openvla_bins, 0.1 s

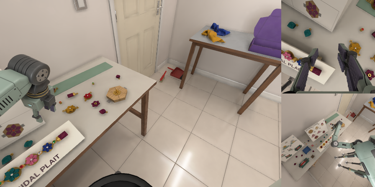R -404 83 534, -37 61 70, 19 -69 70, 50. Base. Camera 569, 0 -71 -70

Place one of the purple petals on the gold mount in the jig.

128 128 128 128 128 128 106 128 128 129
